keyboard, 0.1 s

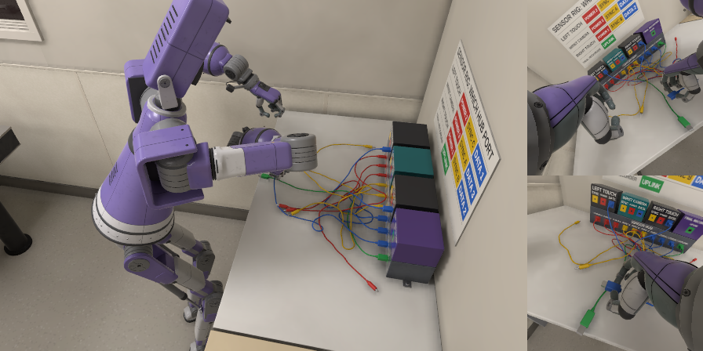R 19 984 1036, 8 94 32, 97 0 -24, 5, tips 18 32 107, 20 60 108, 6 44 64, -10 42 56. L 11 853 1197, 17 98 -7, -92 19 33, 7, tips 17 -31 106, 18 -63 108, 6 -43 74, -10 -40 66. Base. Camera 1041, -2 69 72, 100 3 0

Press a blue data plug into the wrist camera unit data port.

R> r16 x5 thumb 0 2 -1 index 0 -2 -1 middle 0 1 -1 ring 0 1 0
